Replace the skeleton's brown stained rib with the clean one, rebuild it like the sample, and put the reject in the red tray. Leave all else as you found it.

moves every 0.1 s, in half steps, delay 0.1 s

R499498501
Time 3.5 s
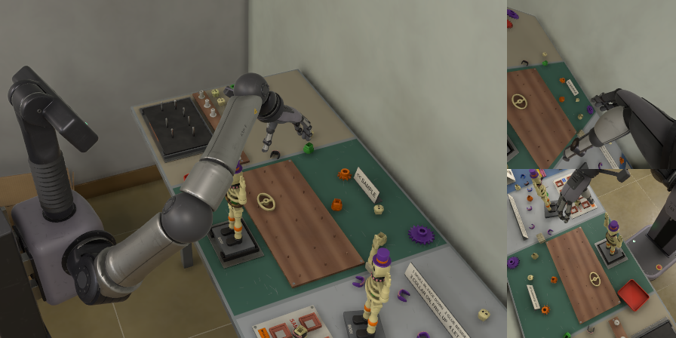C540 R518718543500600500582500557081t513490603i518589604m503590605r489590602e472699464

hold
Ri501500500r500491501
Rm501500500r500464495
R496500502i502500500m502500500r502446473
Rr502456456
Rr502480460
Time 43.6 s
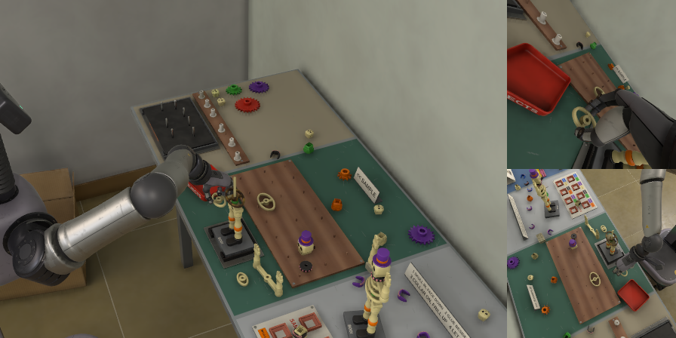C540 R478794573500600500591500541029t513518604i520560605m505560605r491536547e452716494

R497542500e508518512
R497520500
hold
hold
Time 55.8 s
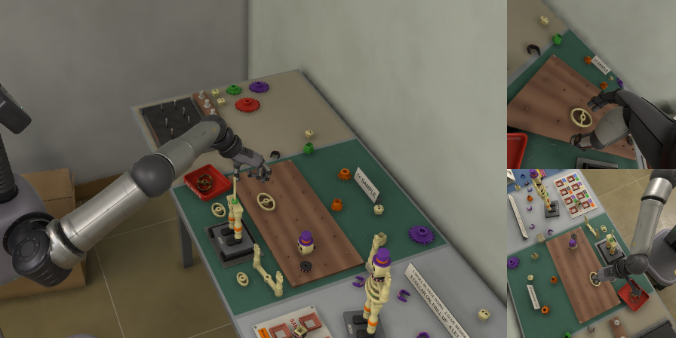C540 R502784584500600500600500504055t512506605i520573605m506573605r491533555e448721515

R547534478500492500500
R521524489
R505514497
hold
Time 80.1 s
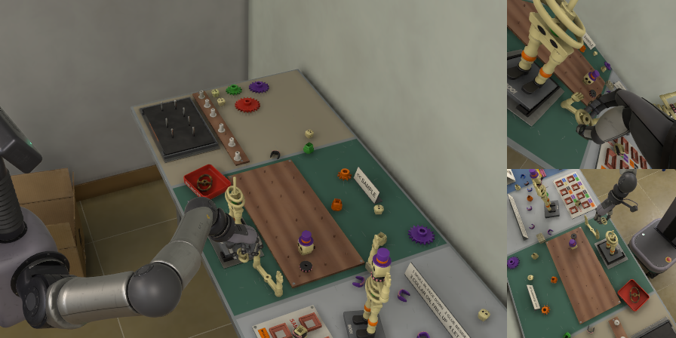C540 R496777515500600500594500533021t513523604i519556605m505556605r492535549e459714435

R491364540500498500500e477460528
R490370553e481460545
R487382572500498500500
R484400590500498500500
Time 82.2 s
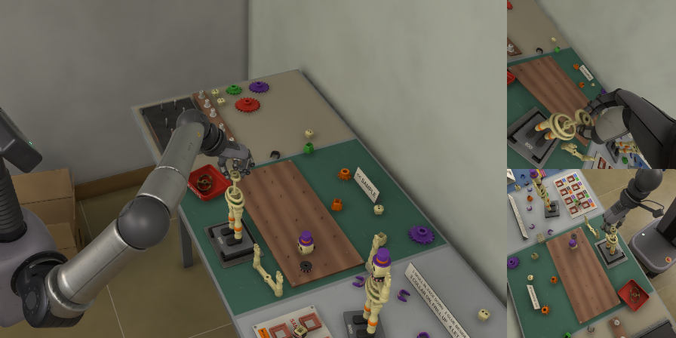C540 R490746545500600500592500539021t513523604i520556605m505556605r491536547e453701462

R497554500
R497554500
R497542500
R497526500
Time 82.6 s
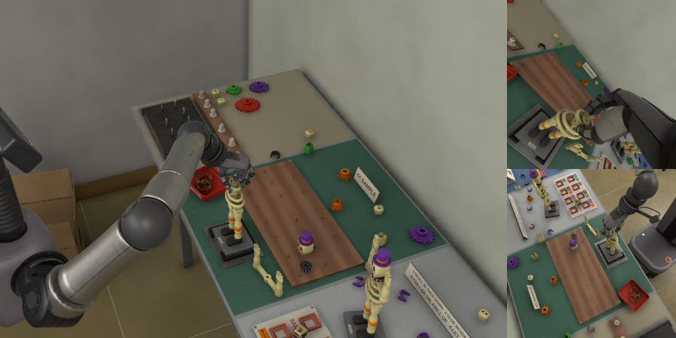C540 R490754546500600500592500539021t513523604i520556605m505556605r491536547e454702462

hold
R499504501
hold
hold
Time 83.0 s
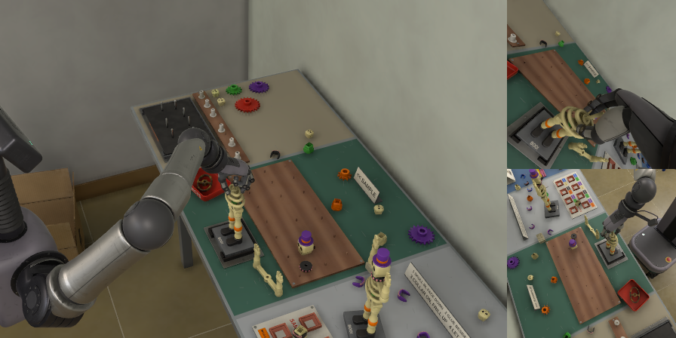C540 R490758545500600500592500539021t513523604i520556605m505556605r491536547e455703462

Rt500510497i499495499m500494498
Rt500503499i500498499m500498499
Rt500499500i500501500m500501500
Rt500498500i500503500m500502500
Rt500497500i500504500m500504500
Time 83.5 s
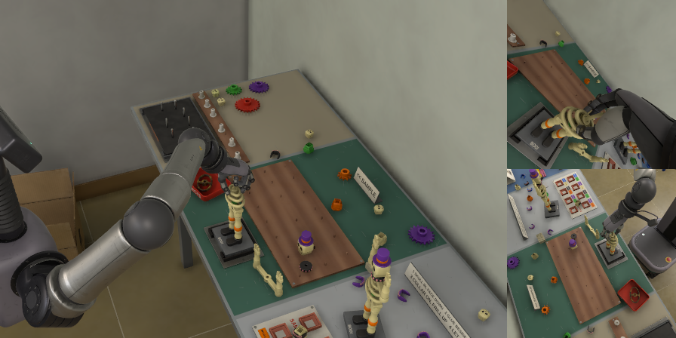C540 R490758546500600500592500539023t513521604i520556605m505556605r491536547e455703462

Rt500497500i500504500m500504500
Ri500502500r500500501
Ri500501500r500499504
R497496500t500499500r500498505
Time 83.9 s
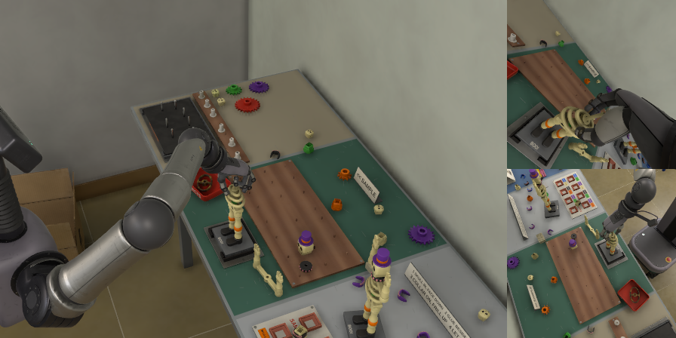C540 R490758546500600500592500539030t512519604i520561605m505561605r491536547e455703462

R497482500r500498506e501502496
R497462500
R499436501r500500503
R501414496r500500502
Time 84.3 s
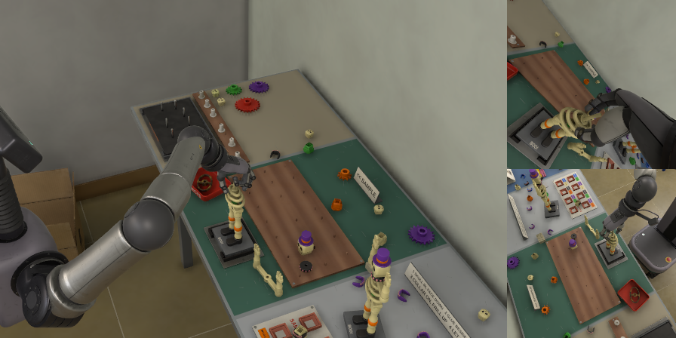C540 R490755545500600500592500539031t512518604i520561605m505561605r492534554e455703462

R514416475500496500500t501505500i499498500m500498500r500500501
R533434449500494500500t500502500i500498500e504502453
R552470421500494500500t500505499i500498500m500497499e517518430
R565504403500492500500t500499500m500499500e524532414
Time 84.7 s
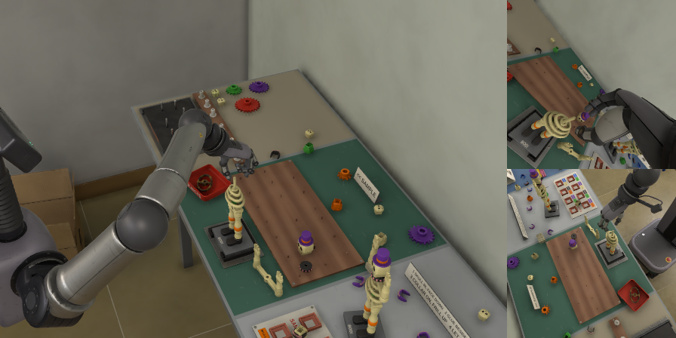C540 R493742542500600500592500540027t513520604i520560605m505560605r492534555e453701458

R568540400500492500500
R563568406500490500500
R551594422500492500500
R539612438500492500500e524556441
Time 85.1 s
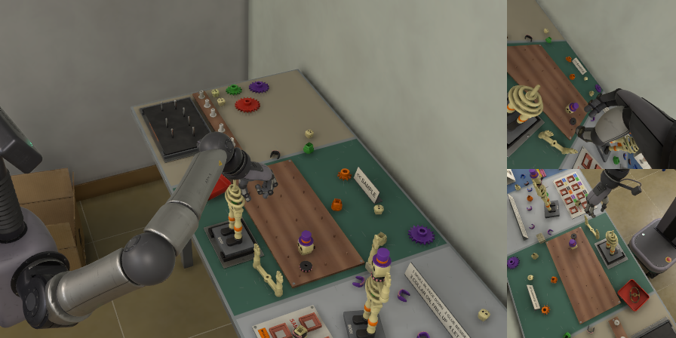C540 R505747525500600500589500545026t513520604i520559605m505559605r492534555e457707443

R527624457500492500500e525556458
R517628472500492500500e523550472
R509612484e519540485
R503588494500496500500
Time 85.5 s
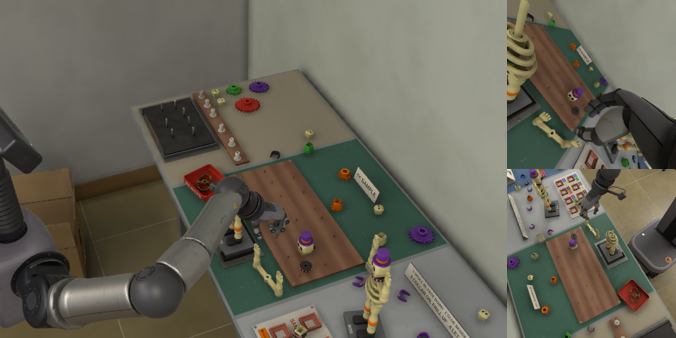C540 R511767516500600500587500549027t513520604i520559605m505559605r492534555e461717435

R499554499
R497530500
R497512500
R499504501
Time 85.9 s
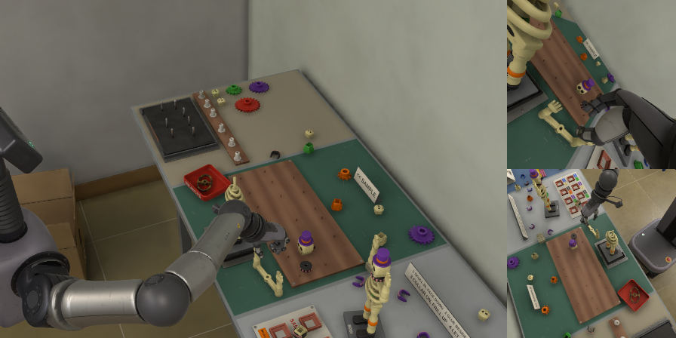C540 R511779515500600500586500551027t513520604i520559605m505559605r492534555e463720434

hold
hold
hold
R497514500
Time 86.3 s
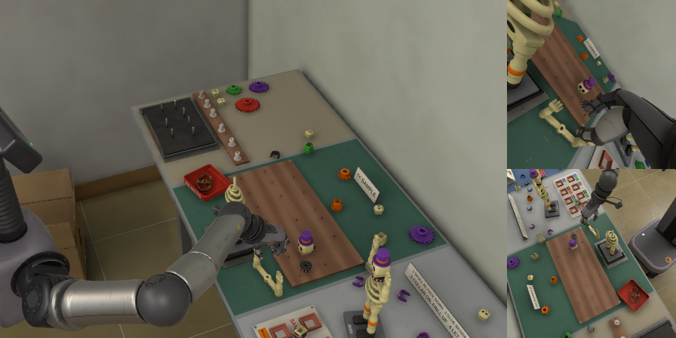C540 R511780515500600500586500551027t513520604i520559605m505559605r492534555e464721434

R497532500500498500500
R499562499500496500500
R499582499500494500500
R499588499e518530510
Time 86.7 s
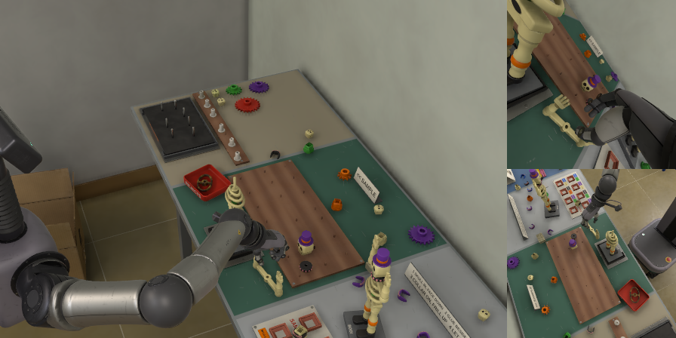C540 R511787515500600500586500552027t513520604i520559605m505559605r492534555e464722435

R497576500e516528509
R497554500
R497534500
R497518500
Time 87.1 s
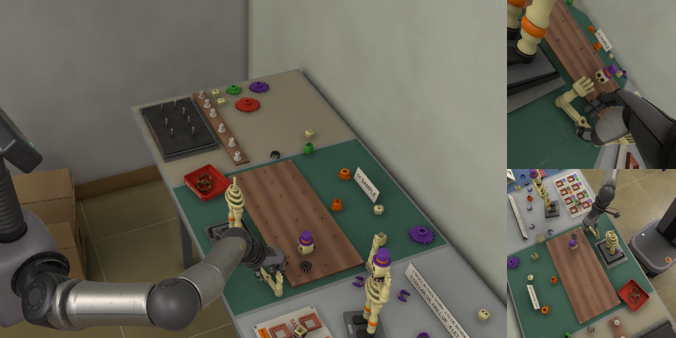C540 R511799515500600500585500553027t513520604i520559605m505559605r492534555e467726436

hold
hold
Rt500503500i500497500m500496500
Rt500504500i500496500m500495500
Ri500496500m500495500
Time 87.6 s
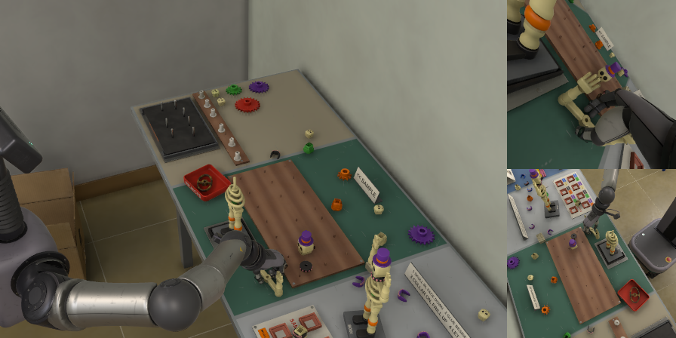C540 R511801515500600500585500553026t513520604i520558605m505558605r492534555e468727437

Rt500504500i500496500m500495500
Rt500503500i500496500m500495500
Rt500503500i500496500m500495500
Rt500504500i500496500m500495500
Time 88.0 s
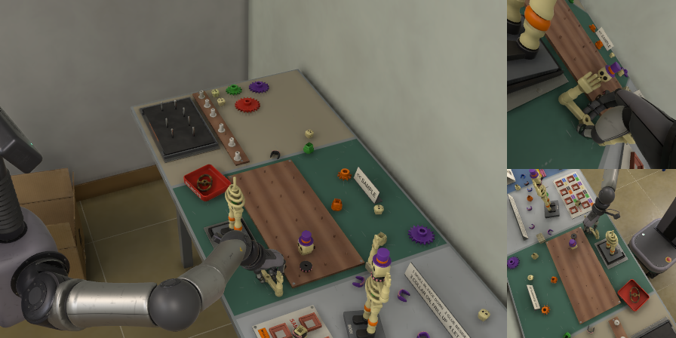C540 R511801515500600500585500553016t513525604i520553605m505552605r492534555e468727437

Rt499500500i500499500m500499499
Rt500505498i499498499m500497498
Rt501511496i499496498m500495497r500500498
R499494501t501514495i499495498m499494497
R499476501t501513496r500500497
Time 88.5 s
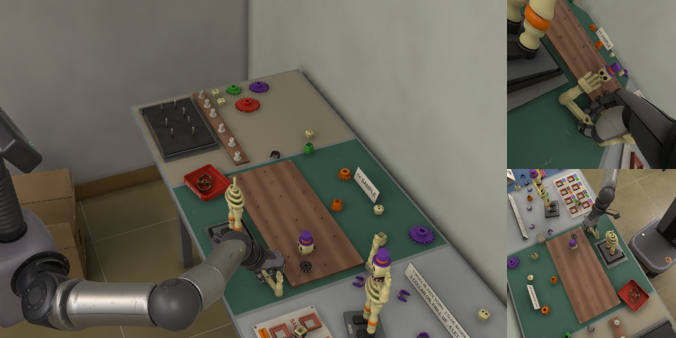C540 R511801515500600500585500553012t513526604i520551605m506550605r492534555e468727437

R499452501i499494498m499493497
R497422503499502499500t501511497r500500498
R497396503499504499500m500494498r500500498
R495380506500506500500t501509498i499495499m500496499r500500498e480466490
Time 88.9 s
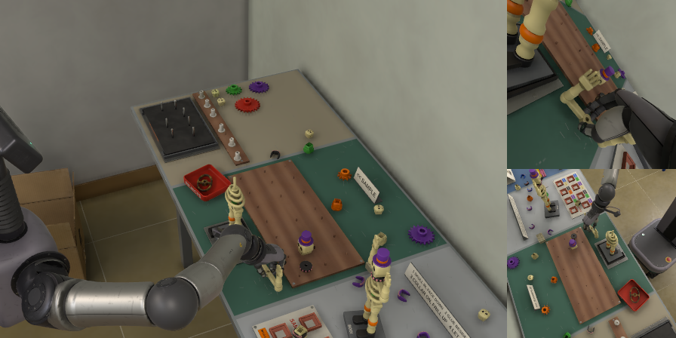C540 R511795515500600500585500553011t513527604i520551605m504550605r492534552e466725436

R492374509500506500500t500507498i499496499m501497499r500500498e478464494
R489374515500506500500r500501498e480462504
R486374522500508500500r500501498e480458514
R479376529500508500500r500501498e480454525
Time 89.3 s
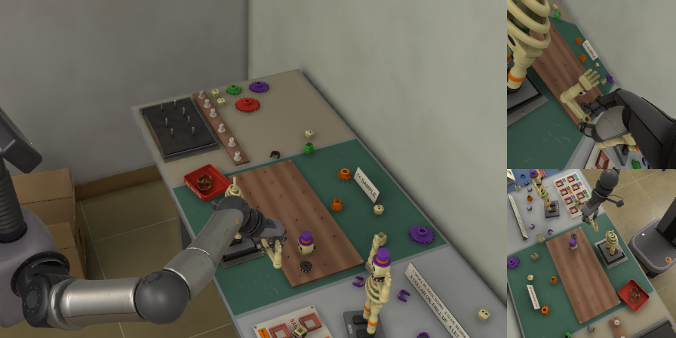C540 R511774516500600500587500550011t513527604i520551605m505550605r492534549e462718435

R474378535500510500500e478452537
R467384549500510500500e477450549
R459396560500512500500e477450562
R449412575500512500500r500501499e477452574
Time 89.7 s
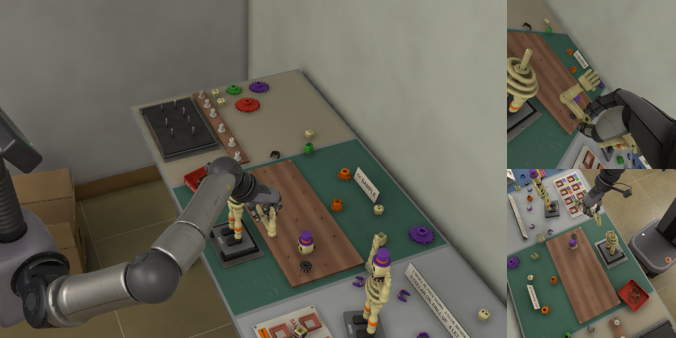C540 R507753522500600500589500545011t513527604i520551605m506550605r492535548e459710440

R442430585499512499500e475456582
R437456594500512500500e474464589
R439480595500510500500e475474588
R452508575500508500500e484486569
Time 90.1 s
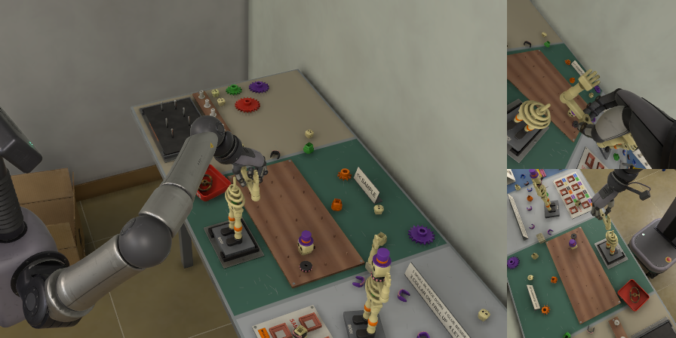C540 R498740536500600500592500538011t513527604i520551605m506550605r492536547e454702454

R467526549500506500500e493496544
R483528522
R493520507
R497508503
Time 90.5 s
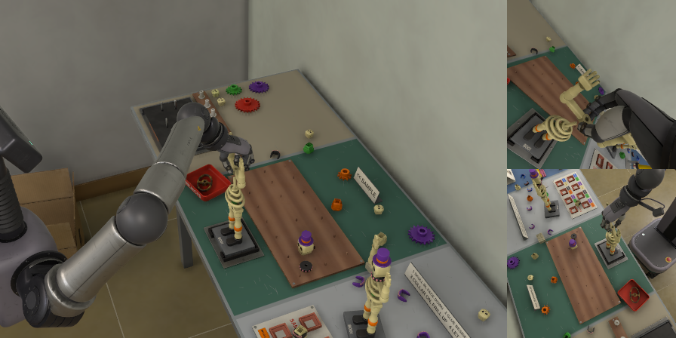C540 R491743546500600500594500534011t513527604i520551605m506550605r492536547e452700463

R499504501
hold
hold
hold
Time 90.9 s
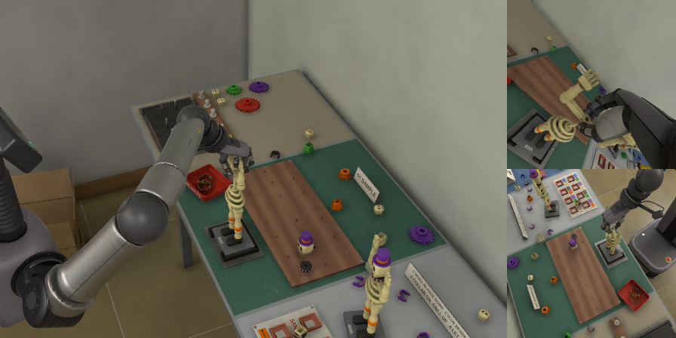C540 R491744546500600500594500534011t513527604i520551605m506550605r492536547e452701464

R496498499503492497500
R494500497504484496500
R494500495505478494500
R494502495505476494500
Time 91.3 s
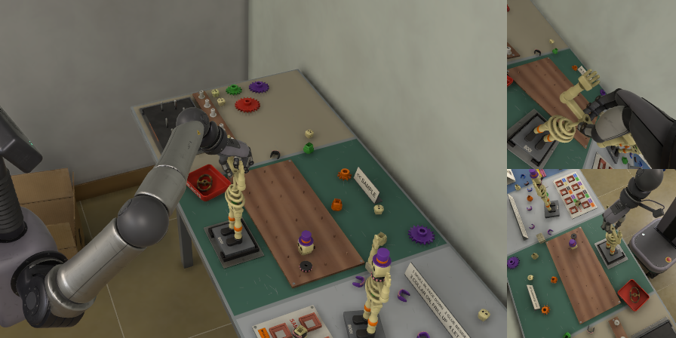C540 R491744546501600501592498539011t513527604i520551605m506550605r492536547e453701462

R494506497504482496500
R496512499503490497500
R497522500
R499530501
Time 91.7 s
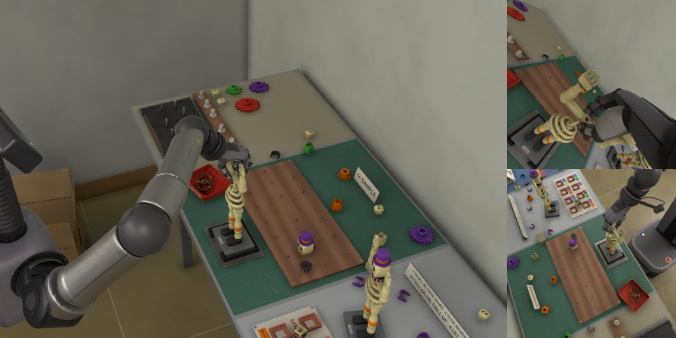C540 R490746545504600504588495548011t513527604i520551605m506550605r492536547e454702458

R499538501
R499540501e511512499
R497534500
R497522500
